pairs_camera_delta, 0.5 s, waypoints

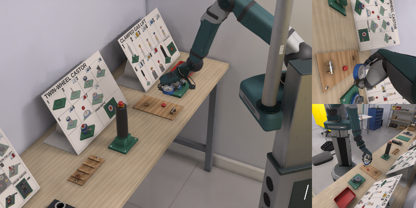R 58 -71 2255, 2 46 89, -100 -1 3, 32, tips 15 15 124, 15 79 125, 7 44 63. Base. Camera 1374, -1 -81 -59

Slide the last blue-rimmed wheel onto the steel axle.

position x=+30 y=-68 z=+98 rotation rx=+0.4 ry=+8.5 rz=+6.1 grip=-15 thumb thumb_x=+1 thumb_y=+14 thumb_z=-2 index index_x=+1 index_y=-13 index_z=-2 middle middle_x=+0 middle_y=+1 middle_z=+0 | base forward=+0 left=+0 turn_left=+0.0
